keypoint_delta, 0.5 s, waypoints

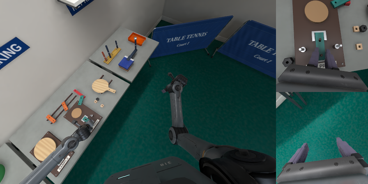R 269 769 334, -13 98 14, 81 2 58, 94. L -416 822 44, -32 87 37, 72 -3 69, 23. Base. Camera 864, 0 93 36, 100 0 0

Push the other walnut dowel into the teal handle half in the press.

R500500500 L500489500483501484517499516 B500500500
